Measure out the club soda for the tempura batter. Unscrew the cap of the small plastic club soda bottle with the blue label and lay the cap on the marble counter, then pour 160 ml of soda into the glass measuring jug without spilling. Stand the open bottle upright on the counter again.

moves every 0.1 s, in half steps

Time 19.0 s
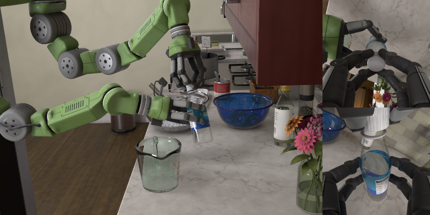C518 R523601541595528510521460411041t518471646i518528646m482529646r482470646e388599544 L520579550516592463580510559006t520510646i518488645m482494646r482506646e455566605

L496498503484408537500
L496496503484410537500
L496496503484410537500
L496496503484408537500
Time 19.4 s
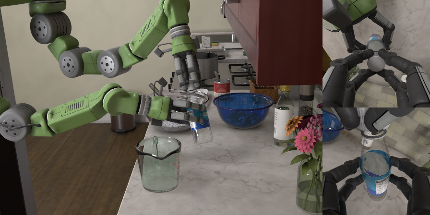C518 R523601541595528510521460411041t518471646i518528646m482529646r482470646e388599544 L520579550516592463517534592006t520510646i518488645m482494646r482506646e457569604

L496496503484408537500
L497496501484410537500
Re505500498 L495496502484410537500e503496499
L496496503484408537500
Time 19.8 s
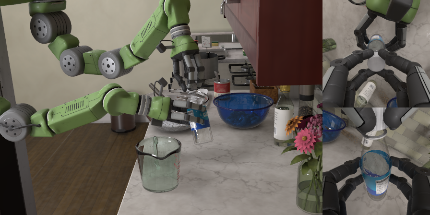C518 R523601541595528510521460411041t518471646i518528646m482529646r482470646e388599544 L520579550516592463454540579006t520510646i518488645m482494646r482506646e457570604

L496496503484408537500
L496498503484410537500
L496496503486416533500
L496498503489430528500
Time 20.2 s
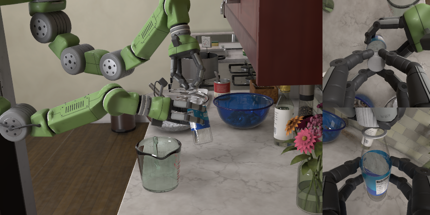C518 R523601541595529510521461411041t518471646i518528646m482529646r482470646e388599544 L520579550516592463407526526006t520510646i518488645m482494646r482506646e459571603

L495496502492452518500
L495490504495478509500
L494488506t499486494i500520491m500521489r500478489
L495492504t499489495i500516493m500517491r500482491
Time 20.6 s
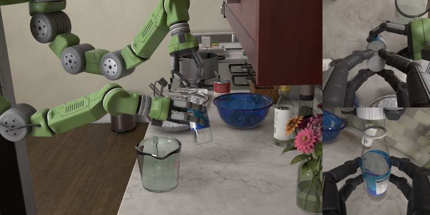C518 R523601541595529510521461411041t518471646i518528646m482529646r482470646e388599544 L519577551516591463402518503006t520510646i518488645m482494646r482507646e459571603

hold
hold
L494486506502508497500
L491476516504516493500
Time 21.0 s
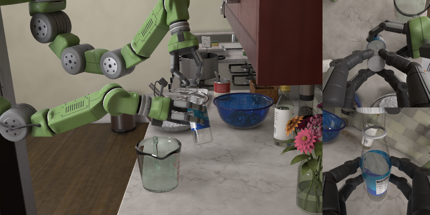C518 R523601541595529510521461411041t518471646i518528646m482529646r482470646e388599544 L519576551516592463402520508007t520510646i518488646m482494646r482507646e459570603

L488480542507518495500
R495492502 L487494568510518499500
R493474496498502503500 L494518586514514503500
R488454489494502506500e508492498 L502544588518508508500t499487494i500519491m500520489r500479489e481474542
